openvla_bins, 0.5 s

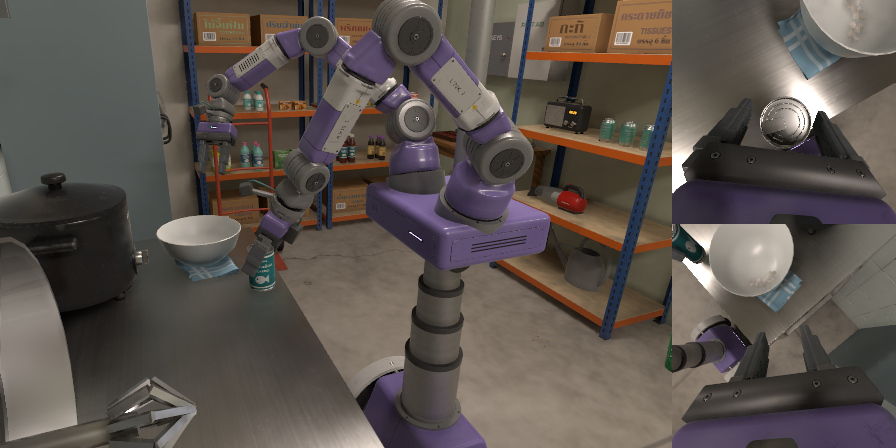R -333 -148 1228, -10 98 -15, -98 -8 16, 46. L -159 73 960, -46 77 43, 27 -34 90, 86. Camera 480, 2 -93 -36

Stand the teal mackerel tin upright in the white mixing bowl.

128 128 128 128 128 128 124 123 136 133 128 128 128 235
